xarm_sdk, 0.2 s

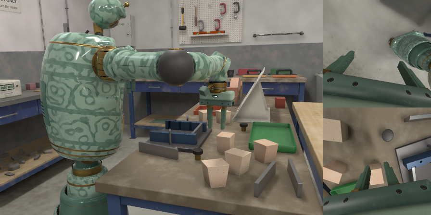R 399 -381 112, 0 1 -100, -63 78 1, 34. L 336 377 160, 0 -1 -100, -53 -85 1, 110. Base. Camera -157 -1169 368, 40 90 -19, 91 -41 -3
right.set_servo_cartesian([398.9, -380.5, 112.4, 179.6, 0.2, -141.1])
right.set_gripper_position(260)
left.set_servo_cartesian([335.7, 376.8, 160.1, 179.7, -0.4, -31.7])
left.set_gripper_position(850)
base.move(0.0, 0.0, 0.0)

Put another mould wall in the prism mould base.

right.set_servo_cartesian([394.0, -432.3, 112.0, 179.8, -0.2, -143.1])
left.set_servo_cartesian([335.7, 376.9, 160.1, 179.7, -0.3, -31.7])
base.move(0.1, 0.0, 0.0)
